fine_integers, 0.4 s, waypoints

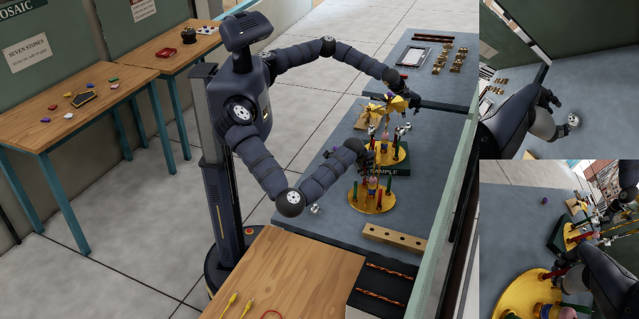R 502 -49 68, 28 0 -96, 1 100 1, 4, tips 15 36 124, 24 56 126, 6 54 125, -10 43 56, -22 42 51. L 676 401 81, 0 0 -100, -87 -49 0, 23, tips 15 -21 125, 15 -73 126, 7 -44 74, -10 -41 66, -21 -40 59. Base. Camera 503 -1385 1103, -28 76 -58, 96 27 -11
50156,-4915,6824,168,28599,86,367,1500,3641,12410,2391,5606,12588,570,5410,12523,-1023,4312,5584,-2201,4155,5077,67575,40142,8059,27083,-15882,73,2297,1548,-2056,12471,1537,-7335,12588,660,-4371,7371,-967,-4064,6640,-2102,-3951,5906,0,0,0

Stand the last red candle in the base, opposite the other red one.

50605,-5166,6240,217,29075,389,0,1898,5444,11712,2102,4251,11987,570,4813,12225,-1075,4266,5551,-2121,4199,5142,67601,40138,8040,27082,-15883,66,2313,1556,-2134,12472,1536,-7328,12586,659,-4408,7302,-970,-4068,6596,-2078,-3954,5909,-9,0,2
